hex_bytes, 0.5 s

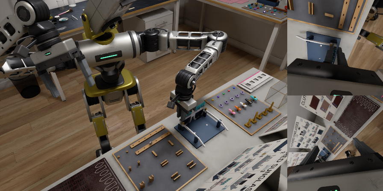R -217 366 459, 31 90 -32, -94 34 6, 110. L 131 706 647, -1 100 1, -56 -1 83, 14. Base. Camera 799, -3 66 75, 100 5 0

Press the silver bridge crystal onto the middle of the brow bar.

80080080080080080000092F8125B1800800800DEA800800800
